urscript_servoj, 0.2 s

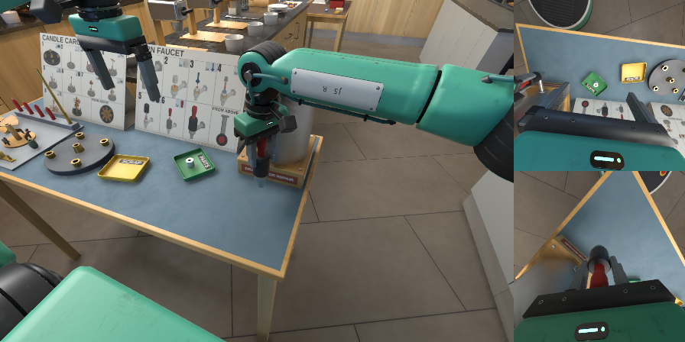R joints 104 -9 -93 74 -76 88 -159, 526 200 147, 0 1 -100, -88 48 0, 41. L joints 160 70 -134 108 116 -106 33, 443 448 306, 0 0 -100, 0 100 0, 110. Torso joints 561. Camera 131 38 507, 67 29 -69, 40 -92 0
servoj([1.8097, -0.1510, -1.6307, 1.2964, -1.3224, 1.5286, -2.7799]) # right
rq_move(161) # right
servoj([2.7939, 1.2295, -2.3400, 1.8916, 2.0270, -1.8540, 0.5791]) # left
rq_move(0) # left
set_torso([0.561])

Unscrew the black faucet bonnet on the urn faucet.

servoj([1.8230, -0.1473, -1.6483, 1.3082, -1.3073, 1.5144, -2.4760]) # right
rq_move(133) # right
